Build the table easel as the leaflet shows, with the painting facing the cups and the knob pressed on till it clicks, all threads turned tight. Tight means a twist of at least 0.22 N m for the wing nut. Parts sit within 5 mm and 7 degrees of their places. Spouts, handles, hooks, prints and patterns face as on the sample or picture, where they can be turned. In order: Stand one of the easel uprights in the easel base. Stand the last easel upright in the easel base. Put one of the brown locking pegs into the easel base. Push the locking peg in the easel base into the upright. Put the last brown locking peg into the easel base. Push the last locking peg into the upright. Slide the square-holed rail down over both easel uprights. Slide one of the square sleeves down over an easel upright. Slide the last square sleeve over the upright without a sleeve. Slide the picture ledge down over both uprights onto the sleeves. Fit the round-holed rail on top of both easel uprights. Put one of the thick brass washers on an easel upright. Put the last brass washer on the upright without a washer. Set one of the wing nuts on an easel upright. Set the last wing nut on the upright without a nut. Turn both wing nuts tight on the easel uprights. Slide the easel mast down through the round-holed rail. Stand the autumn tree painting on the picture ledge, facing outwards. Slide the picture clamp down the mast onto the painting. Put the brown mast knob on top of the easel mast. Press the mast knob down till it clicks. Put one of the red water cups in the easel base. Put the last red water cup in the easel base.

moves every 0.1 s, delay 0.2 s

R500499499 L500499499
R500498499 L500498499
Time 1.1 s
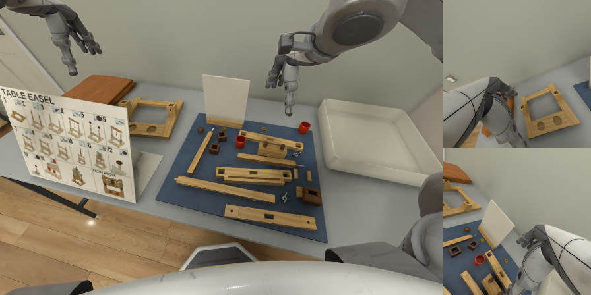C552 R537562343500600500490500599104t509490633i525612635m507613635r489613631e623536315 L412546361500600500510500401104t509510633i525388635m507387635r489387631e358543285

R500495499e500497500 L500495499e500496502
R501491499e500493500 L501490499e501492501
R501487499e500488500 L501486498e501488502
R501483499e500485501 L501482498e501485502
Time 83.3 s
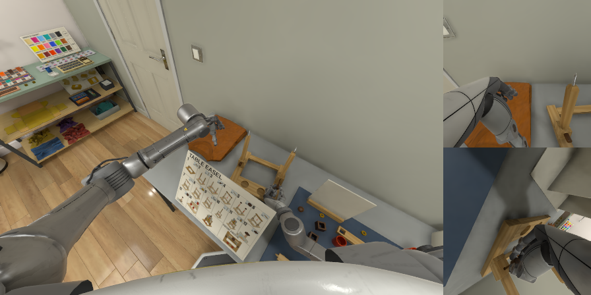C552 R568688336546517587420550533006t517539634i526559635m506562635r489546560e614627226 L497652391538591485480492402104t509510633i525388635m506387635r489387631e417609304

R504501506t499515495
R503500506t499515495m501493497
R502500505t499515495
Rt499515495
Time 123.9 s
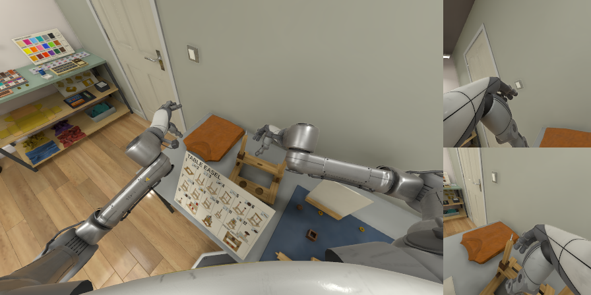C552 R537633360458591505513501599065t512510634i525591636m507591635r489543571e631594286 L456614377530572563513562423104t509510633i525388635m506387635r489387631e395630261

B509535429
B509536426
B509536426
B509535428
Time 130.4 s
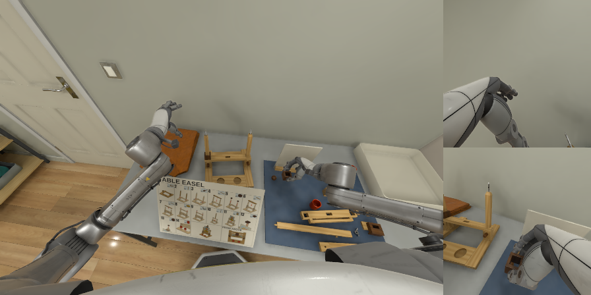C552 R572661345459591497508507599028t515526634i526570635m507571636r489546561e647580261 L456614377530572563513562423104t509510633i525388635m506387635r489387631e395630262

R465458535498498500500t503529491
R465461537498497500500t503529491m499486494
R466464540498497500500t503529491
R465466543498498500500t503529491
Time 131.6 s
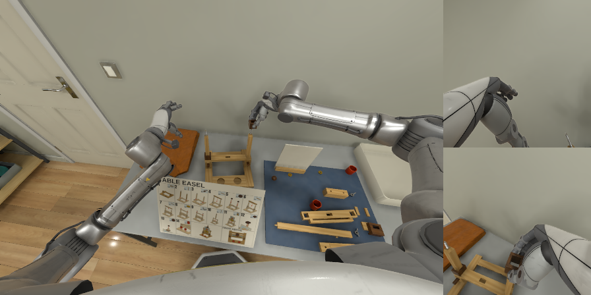C552 R535629391459589481496519598028t515526634i526570635m507571635r489547560e622573311 L456615377530572563514562423104t509510633i525388635m506387635r489387631e396630260

Rt503529491
Rt503529491
Rt503529491
Rt503529491
R500499498t503529491
Rt503529491
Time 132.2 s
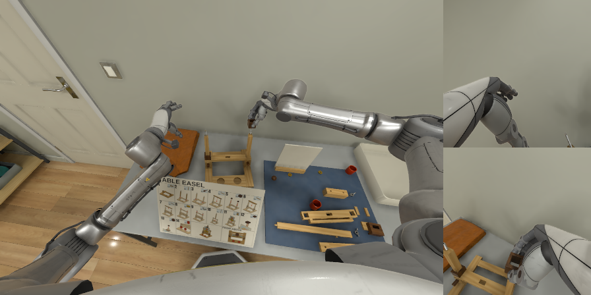C552 R535630391458589482497518598028t515526634i526570635m507571635r489547560e621573312 L456615377530572563513562423104t509510633i525388635m506387635r489387631e396630261

Rt503529491
Rt503529491
R500499499t503529491
R500500499t503529491
R500504498t503529491
R500509497499501499500t503529491
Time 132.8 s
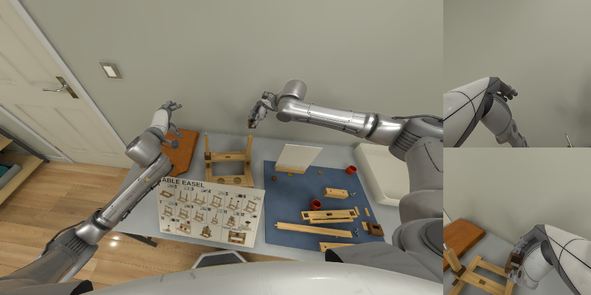C552 R536630391458589482497518598028t515526634i526570635m507571635r489547560e622573312 L456615377530572563513562423104t509510633i525388635m506387635r489387631e396630261

R500513497t503529491
R499515497500501499500t503529490
R499519495t503529490
R500523494t503529491
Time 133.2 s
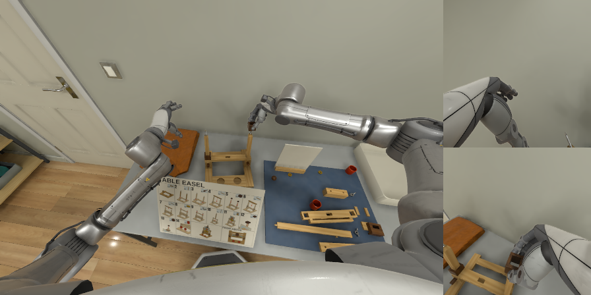C552 R536634391459589482498519598028t515526634i526570635m507571635r489547560e621575311 L456615377530572563513562423104t509510633i525388635m506387635r489387631e396630261

R500528493t503529491
R500532492t503529491
R499535492t504529491e494519496
R500539492t504529491e493520495
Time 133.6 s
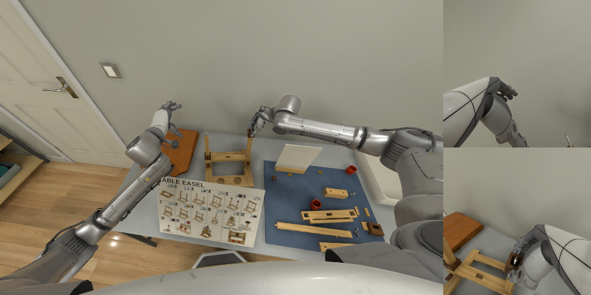C552 R536647388459590482498519598028t515526634i526570635m507571635r489547560e620583309 L456615377530572563513562423104t509510633i525388635m506387635r489387631e396630261

R500541491t504529491
R500542490t504529491
R500539491t504529491
R500533492t504529491
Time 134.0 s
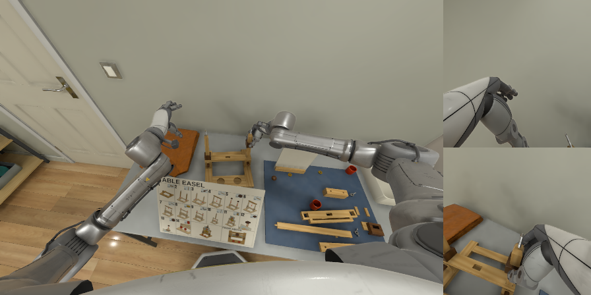C552 R536664385459589482498519598028t515526634i526570635m507571635r489547560e617593306 L456615377530572563513562423104t509510633i525388635m506387635r489387631e396630261

R499524494t504529491
R499519495t504529491
R500512497t504529491
R500507497t504529491
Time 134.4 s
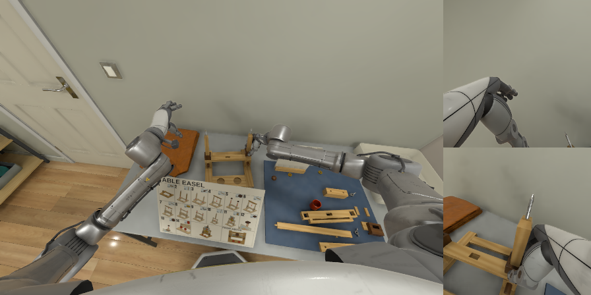C552 R536676383459589482498519598028t515526634i526570635m507571635r489547560e614600303 L456615377530572563513562423104t509510633i525388635m506387635r489387631e396630261

R500502498t504529491
Rt504529491
Rt504529491
Rt504529491
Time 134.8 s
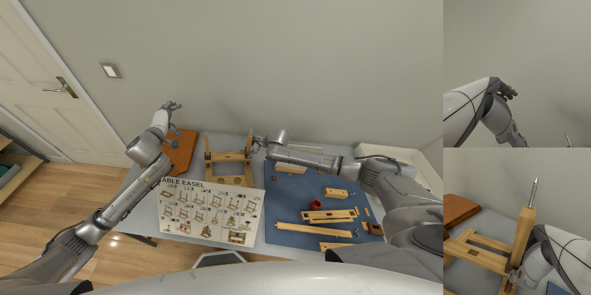C552 R536678382459590482498519598028t515526634i526570635m507571635r489547560e613601302 L456615377530572563513562423104t509510633i525388635m506387635r489387631e396630261

Rt503522494i498488497m500489496
Rt501508499i499496499m500496499
Rt500499500i500501500m499500500
Rm500501500
R500498499i500501500m500501500
R503492501t500500499i500501500m500501500
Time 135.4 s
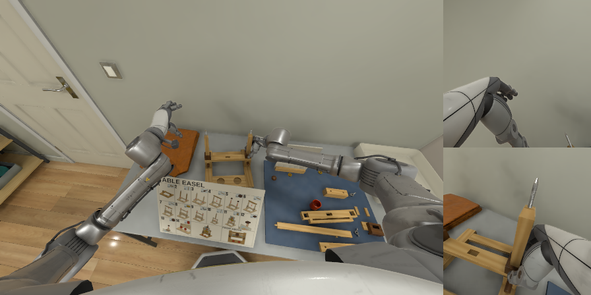C552 R536678382459590482498519598032t514524634i526572636m506572636r489547560e614601302 L456615377530572563513562423104t509510633i525388635m506387635r489387631e396630261

R507483502t500498500i500503500m500503500
R514468503501500498500t499495499i500508499m500508499r500499503e515476505
R522456502502499496500t499493500i500510499m500510499r500499505
R529450497502499494500t499492500i500511500m500511500r500499506
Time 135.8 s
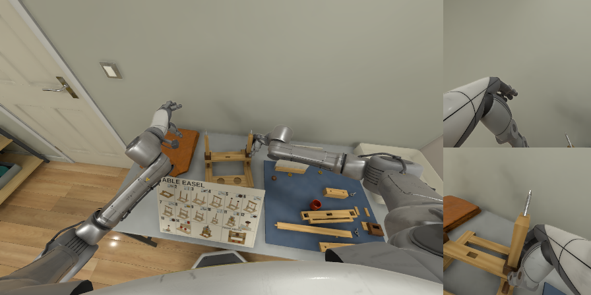C552 R538674383460590482498519598035t514523634i526574636m507574636r489547560e615599302 L456615377530572563513562423104t509510633i525388635m506387635r489387631e396630261

R533449490502499493500t499491500i500511500m500510500r500499506
R537452483502499493500m500508500r500499505
R540457477502498492500t499497500r500498504
R542463472502498492500e531457476
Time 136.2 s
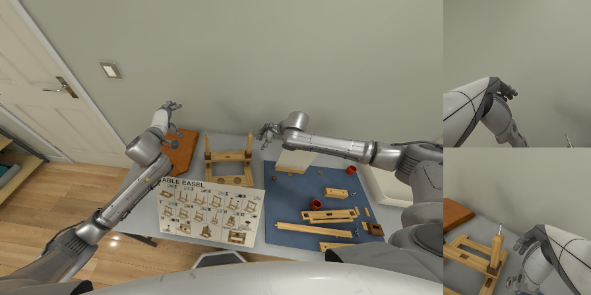C552 R551653381468594486499515599059t512513634i526588635m507588635r489545568e626584301 L456614377530572563513562423104t509510633i525388635m506387635r489387631e396630261

R543469467502499493500e530457470
R544476462502499493500
R544483459502499493500
R544492456502499494500
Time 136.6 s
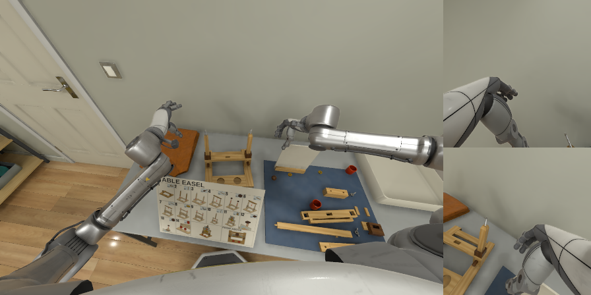C552 R569639370478597489499511599063t512511634i526590635m507591635r489543571e640566290 L456614377530572563513562423104t509510633i525388635m506387635r489387631e395630261

R543500454502499495500
R541508453502499495500
R538514452501499495500
R535520453501499496500
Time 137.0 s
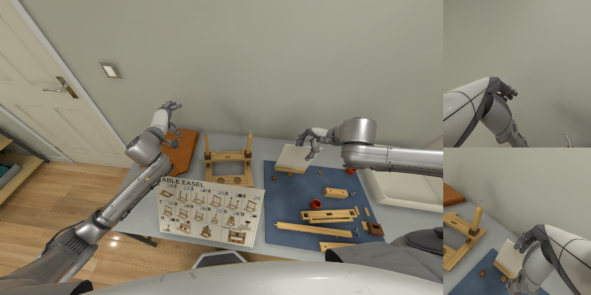C552 R588637352487599493498507600063t512511634i526590635m507591635r489543571e649551272 L456614377530572563513562423104t509510633i525388635m506387635r489387631e395630261

R533525454502499496500
R531530455502499497500
R529535455501499497500
R527539457501499497500e504512480
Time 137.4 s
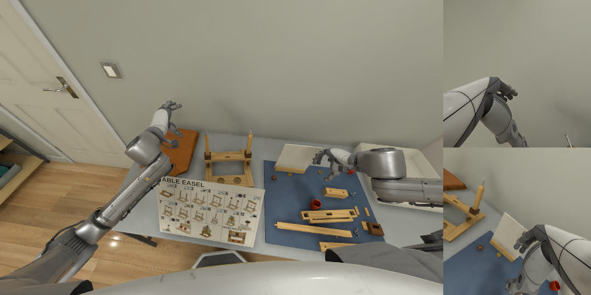C552 R603646333494600496498504600063t512511634i526590635m507591635r489543571e652541258 L456614377530572563513562423104t509510633i525388635m506387635r489387631e395630262

R524542459501500498500e503523479
R521545462501500498500e503534474
R518548466501500498500e501542470
R514549472502499498500e498546471
